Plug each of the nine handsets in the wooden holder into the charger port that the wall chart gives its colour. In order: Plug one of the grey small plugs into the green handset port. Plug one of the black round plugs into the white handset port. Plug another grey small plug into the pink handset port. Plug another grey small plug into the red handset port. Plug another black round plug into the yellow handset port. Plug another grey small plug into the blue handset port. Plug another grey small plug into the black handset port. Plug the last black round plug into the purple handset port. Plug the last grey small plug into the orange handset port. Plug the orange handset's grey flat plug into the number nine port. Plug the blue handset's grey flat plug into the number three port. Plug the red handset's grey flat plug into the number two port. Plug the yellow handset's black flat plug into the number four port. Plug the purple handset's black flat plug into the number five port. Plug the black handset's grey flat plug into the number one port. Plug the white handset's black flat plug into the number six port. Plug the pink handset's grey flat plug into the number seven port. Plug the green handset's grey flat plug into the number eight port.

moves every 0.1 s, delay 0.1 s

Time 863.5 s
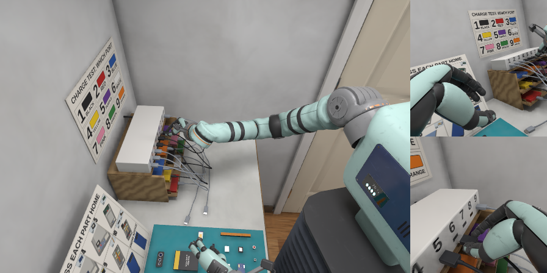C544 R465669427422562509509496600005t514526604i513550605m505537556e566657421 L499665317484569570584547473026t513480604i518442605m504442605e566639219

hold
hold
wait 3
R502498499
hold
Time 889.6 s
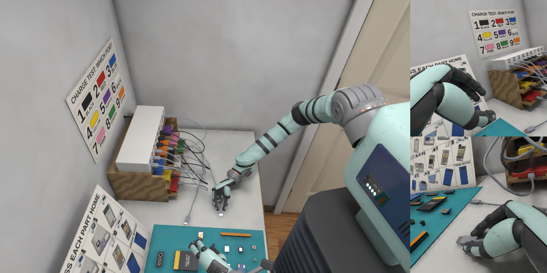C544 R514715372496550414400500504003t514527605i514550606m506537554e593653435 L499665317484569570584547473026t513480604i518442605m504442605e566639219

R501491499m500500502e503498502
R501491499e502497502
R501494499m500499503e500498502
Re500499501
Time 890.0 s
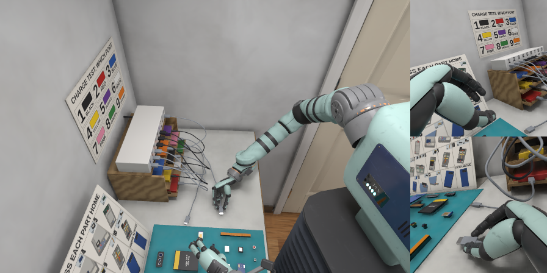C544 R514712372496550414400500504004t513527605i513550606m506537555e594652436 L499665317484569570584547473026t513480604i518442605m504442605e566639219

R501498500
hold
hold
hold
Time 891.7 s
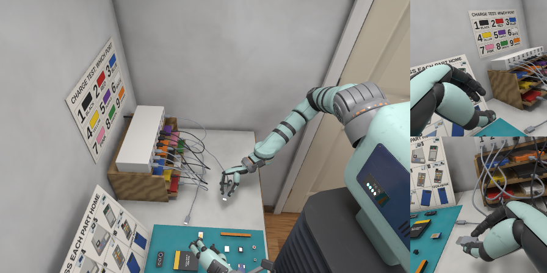C544 R519696379467554422408500540004t514527605i513550606m506536557e608640444 L499665317484569570584547473026t513480604i518442605m504442605e566639219

R503479517501517500500t501510497i501490497m500500498
R502479519501517500500m500500498
R502480519501516500500m500500498
R502481520501516500500e512496500
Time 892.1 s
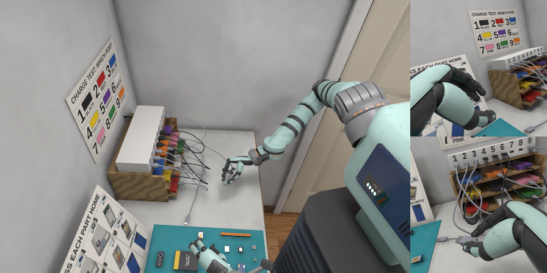C544 R519687388449555434421500561004t515527605i513550606m506537554e612635446 L499665317484569570584547473026t513480604i518442605m504442605e566639219

R502481521501517500500e512497499
R501481522501517500500e508497499
R499481522501517499500e504497500
R496481523501517499500
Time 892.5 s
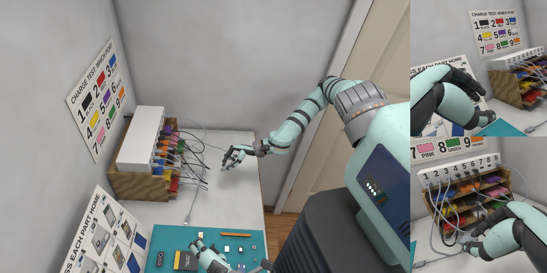C544 R519679398435557449439500579004t515527605i513550606m506537554e616632446 L499665317484569570584547473026t513480604i518442605m504442605e566639219

R493481524501517500500
R491482525501517500500
R489483524501517499500
R487485523501516499500
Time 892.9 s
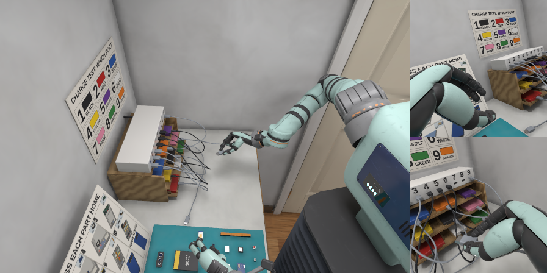C544 R516672410425558468460500592004t515527605i513550606m506537554e613632447 L499665317484569570584547473026t513480604i518442605m504442605e566639219

R485486521501516499500t499509498m500501499e485513496
R482487520501515499500e482515495
R479488519500513500500
R475489519500512500500
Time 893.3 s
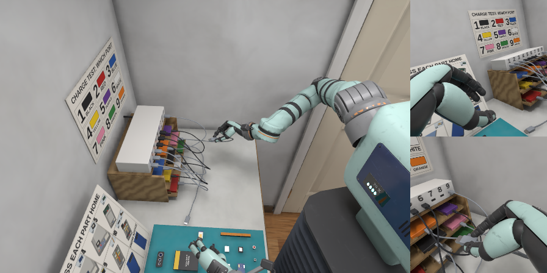C544 R508667420421559485482500598004t514527605i513549606m506538553e605636446 L499665317484569570584547473026t513480604i518442605m504442605e566639219

R472489518501512499500
R470490516501511499500i502491497
R470492514500511500500t501510497
R471495510500509500500
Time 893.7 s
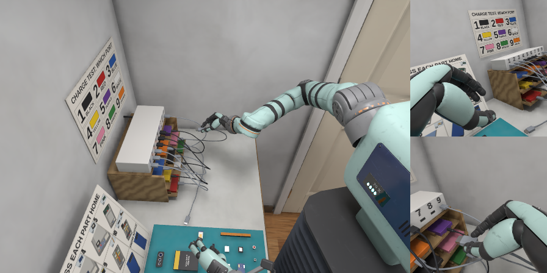C544 R495663428420560499499500600004t513527605i513549606m506538553e590638445 L499665317484569570584547473026t513480604i518442605m504442605e566639219

R471498508501506500500
R471500507501504500500
R472503506
R475505504501501500500
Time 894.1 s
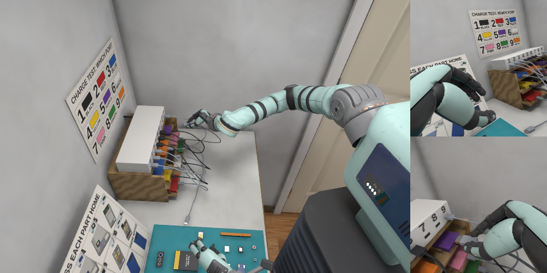C544 R482664433421561507508500600004t514527605i514550606m506538553e578642441 L499665317484569570584547473026t513480604i518442605m504442605e566639219

R478505503
R481505502
R484505501500501501500
R487504500
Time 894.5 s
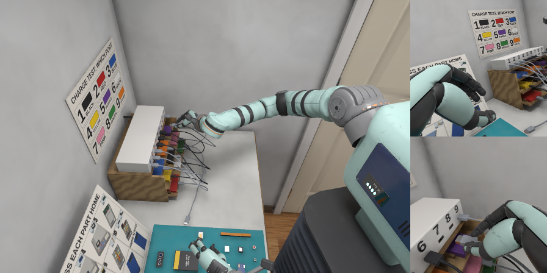C544 R472667434421561508509499600004t514527605i514550606m506538553e571644436 L499665317484569570584547473026t513480604i518442605m504442605e566639219

R490503500501500500500
R494502500t501508498i500492497
R497500500t501505499i500494498m500499501
Ri500495498m500499502
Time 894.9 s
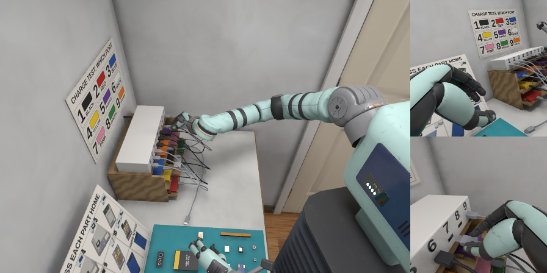C544 R467669435421561509510498599004t514527605i513550606m506538553e568646434 L499665317484569570584547473026t513480604i518442605m504442605e566639219

R501498499m500499503
hold
hold
hold
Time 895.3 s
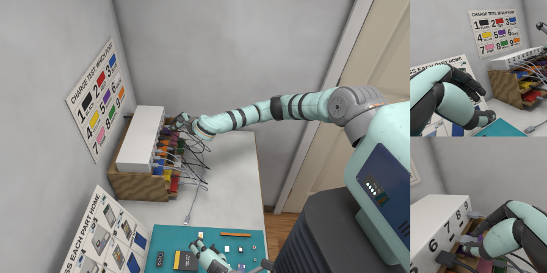C544 R467669435421561509510498599004t514527605i513550605m506537556e568646434 L499665317484569570584547473026t513480604i518442605m504442605e566639219

R500498499m499500501
R499498499501499500500
R498498499502498501500
R498498499502497501500
R499498499
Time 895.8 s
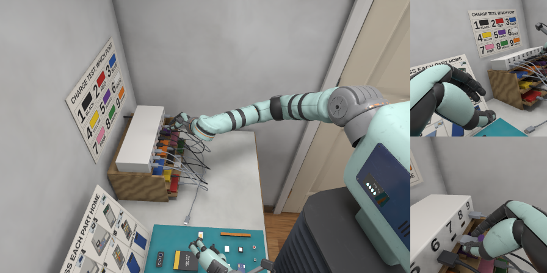C544 R466669435420560509508496600004t514527605i513550605m505537556e568646434 L499665317484569570584547473026t513480604i518442605m504442605e566639219

R500497500
R500497500500499500500
R501498499
hold
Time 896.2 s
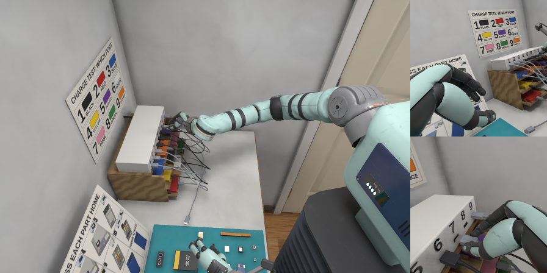C544 R465669435420560507506496600004t514527605i513550605m505537556e568646434 L499665317484569570584547473026t513480604i518442605m504442605e566639219

hold
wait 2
R500498500
hold
R500498499
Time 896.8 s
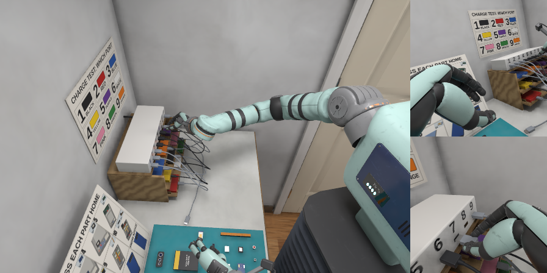C544 R465669435420560507506496600004t514527605i513550605m505537556e568646434 L499665317484569570584547473026t513480604i518442605m504442605e566639219

R500498499
R499498500
hold
R499498499
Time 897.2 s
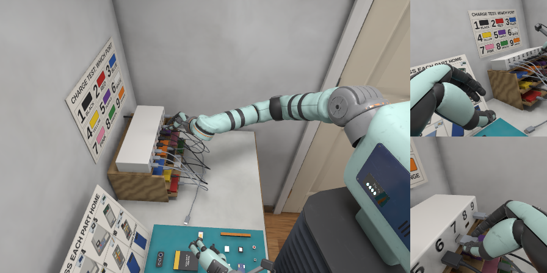C544 R464669435420560507506496600004t514527605i513550605m505537556e568646434 L499665317484569570584547473026t513480604i518442605m504442605e566639219

R499498499
hold
R501498499t500507498i501494498
hold
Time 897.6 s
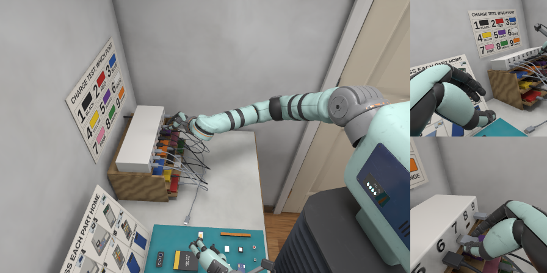C544 R464669435420560507506496600004t514527605i513550605m505537556e567646433 L499665317484569570584547473026t513480604i518442605m504442605e566639219

hold
hold
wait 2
R500499499t500506498
R499499499500501500500t500507498i501492498
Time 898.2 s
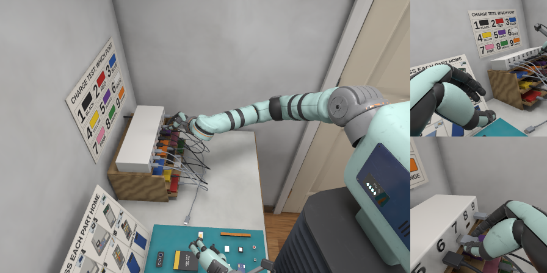C544 R464669435420560507506496600004t514527605i513550605m505537556e567646433 L499665317484569570584547473026t513480604i518442605m504442605e566639219

R499498499m500500499
R499498499501501500500t501509498i502491498
R498499499t501510497i502489497m500500498
R498499499500501500500t501511497i502488496m500500498
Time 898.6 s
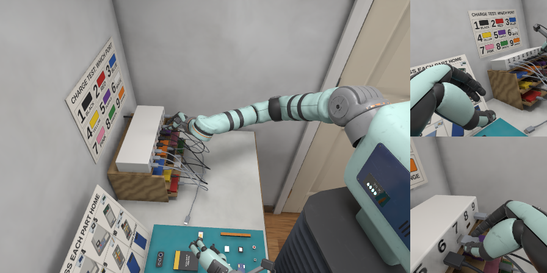C544 R464669435421560509508495600003t513528605i514550606m505537555e566646433 L499665317484569570584547473026t513480604i518442605m504442605e566639219

Rt502512496i502487495
Rt502514495i502485494m500501498
hold
hold
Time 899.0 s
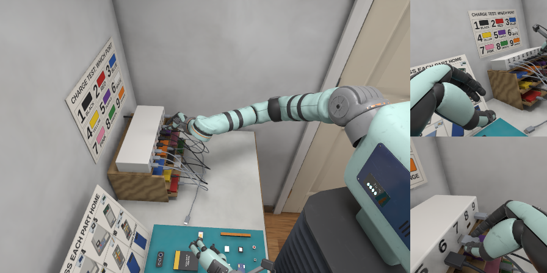C544 R463669435421560509508496600003t513528604i513549605m505538553e566646432 L499665317484569570584547473026t513480604i518442605m504442605e566639219

Rt503514495
R498498499t503522491i504478490
R497498499t505531485i506470483
R497499499499501500500
R496499499
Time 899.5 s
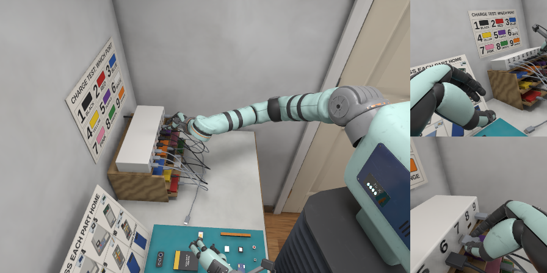C544 R463669435421560509509496600002t513529604i514549605m505538553e565646432 L500665317484569570584547473026t513480604i518442605m504442605e566639219

R496499499499501501500i506469483
hold
R496499499500501500500
R495499500
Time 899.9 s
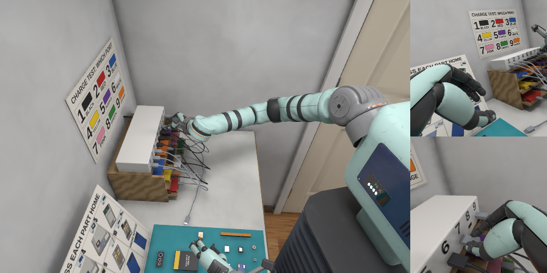C544 R463669435420560510510497599002t512529604i513549606m505538553e564646431 L500665317484569570584547473026t513480604i518442605m504442605e566639219

hold
R496499499
hold
R496498500
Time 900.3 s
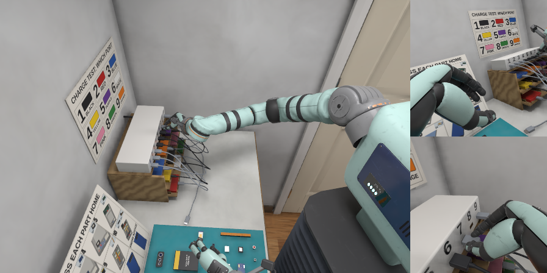C544 R462669435421560510511497599002t512529604i513549606m505538553e563646431 L500665317484569570584547473026t513480604i518442605m504442605e566639219

hold
R496499499
hold
R495499500
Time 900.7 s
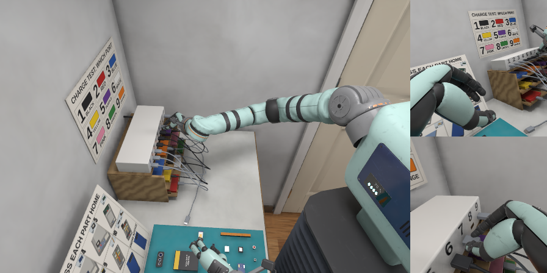C544 R461669435421560510511497599002t512529604i513550606m505538553e563646431 L500665317484569570584547473026t513480604i518442605m504442605e566639219

Rt507530485i507470483
hold
R495500500
hold
R495499499
hold
R495500500
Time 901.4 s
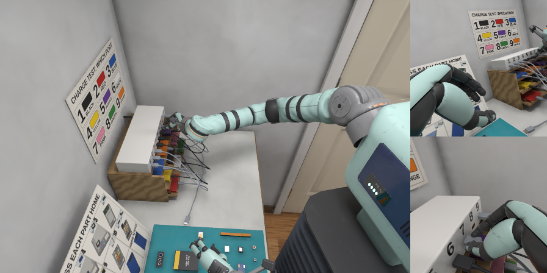C544 R461669435421560510511497599002t512529604i513550606m505538553e563646430 L500665317484569570584547473026t513480604i518442605m504442605e566639219

hold
hold
Rt509530485
hold
R496499499500499500500t508525489i505474487
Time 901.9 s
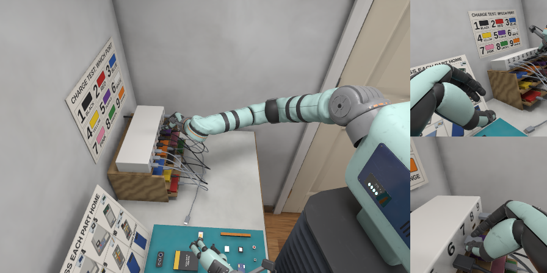C544 R461669435421560510511497599002t513529604i513549606m505538553e563646430 L500665317484569570584547473026t513480604i518442605m504442605e566639219

R498499499t507522491i505478490
R499500500500498500500t506519493i504480492
R500500500t505517494i503482493
R501499499500499501500t505516494i503484493
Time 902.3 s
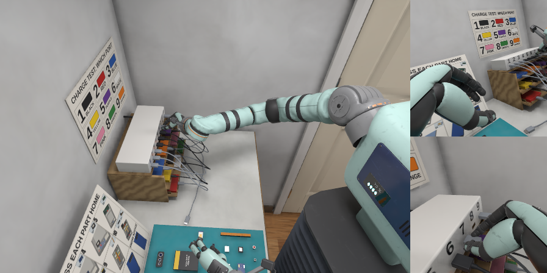C544 R461669435421560509509497600003t514528604i513550606m505538553e564646431 L499665317484569570584547473026t513480604i518442605m504442605e566639219

R502499499t504515495i503484494
R502499499t504514495i503485494
R502499499t503513496
R503499499
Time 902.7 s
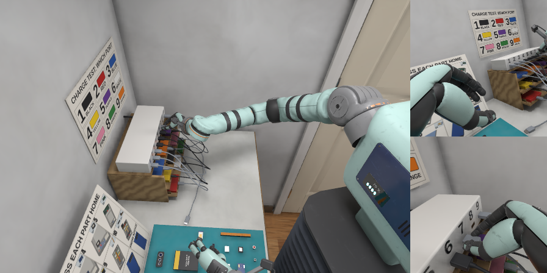C544 R461669435420560508508497600003t516528604i514550606m505538553e565646431 L499665317484569570584547473026t513480604i518442605m504442605e566639219

Rt502512496i502486495
Ri501486495
hold
Rt501512496
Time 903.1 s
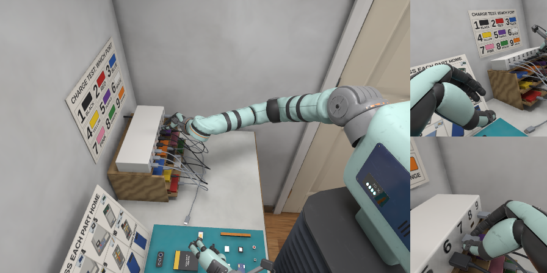C544 R462669435420560508508497600003t516528605i513550606m505538553e565646432 L499665317484569570584547473026t513480604i518442605m504442605e566639219

R501498500t500506498i501493498
R500497500t501500500i501500500
R500497500t500499500i501501500
Rt501499500i501502500
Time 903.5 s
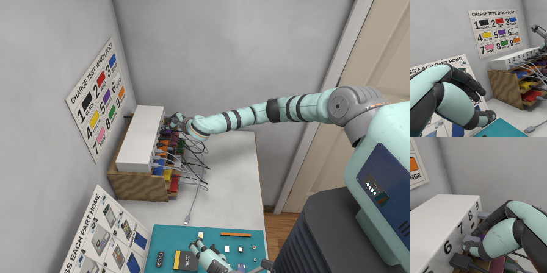C544 R461669435420560508508497600006t516526605i514551606m505538553e565646431 L499665317484569570584547473026t513480604i518442605m504442605e566639219

Rt500498500i500502500
Rt501498500i500503500
hold
R502496499t500499500m500500501
R503494499t498500500i499501500m500499504
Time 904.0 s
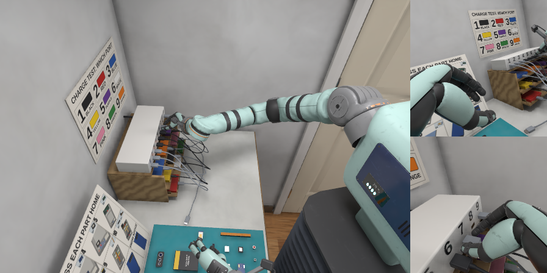C544 R461669435420560508508497600009t517524605i514554606m505538553e565646432 L499665317484569570584547473026t513480604i518442605m504442605e566639219

R506490499t497501500m500498506
R509484499i499500500m500499506
R512481498500498499500t498501500
R517481496502495497500m500501503
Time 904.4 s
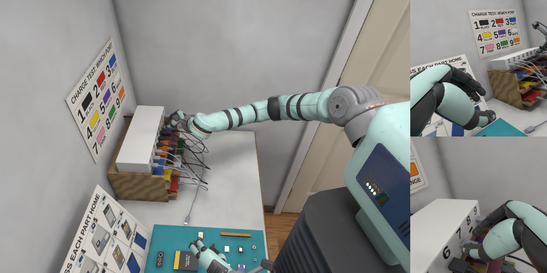C544 R464664435420560508508497600008t514525605i513555606m505536559e567644435 L499665317484569570584547473026t513480604i518442605m504442605e566639219

R522483488503491495500t499499500m500500502
R527483476504488494500m500500502
R529484465505487493500m500500502
R527488458506486492500
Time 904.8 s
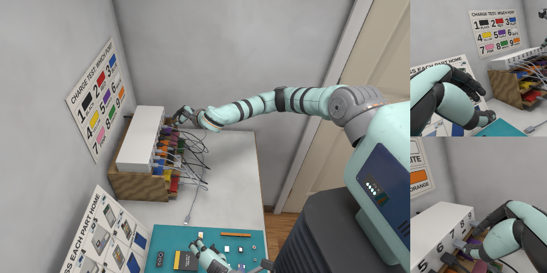C544 R474658428425566500493492599009t513524605i513555606m505536561e573637442 L499665317484569570584547473026t513480604i518442605m504442605e566639219

R522492455506485491500
R516495456505485491500e489488502
R512499455505484491500
R510502452505484491500
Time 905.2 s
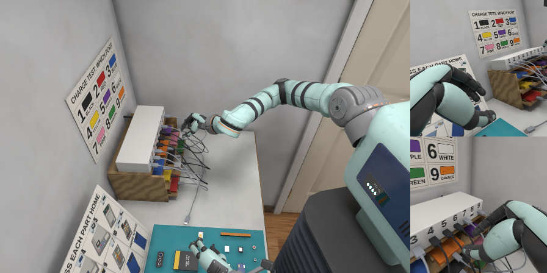C544 R483656408435575491470486594009t513524605i513555606m505537562e569633443 L499665317484569570584547473026t513480604i518442605m504442605e566639219

R508505450505484491500
R506509448506484491500
R505511449506484491500
R504512453505484491500
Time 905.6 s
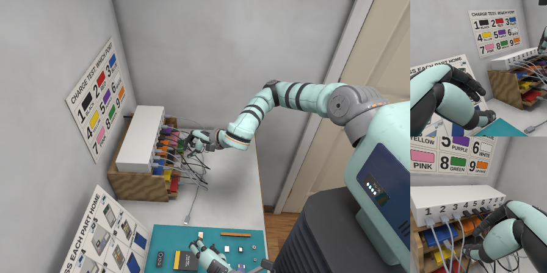C544 R486660387448584485447483583009t513524605i513555606m505537562e558635436 L499665317484569570584547473026t513480604i518442605m504442605e566639219

R503514460505484491500
R501517467505485492500
R499522473505485492500
R498529478504486492500
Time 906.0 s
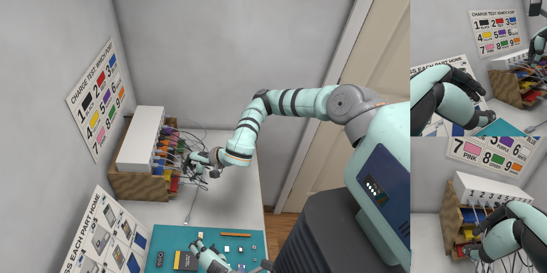C544 R486668371464591482428485568009t513524605i513555606m505537562e552639429 L499665317484569570584547473026t513480604i518442605m504442605e566639219

R496537480504486493500
R494543482504486493500
R495546486504487493500
R497546491504488494500
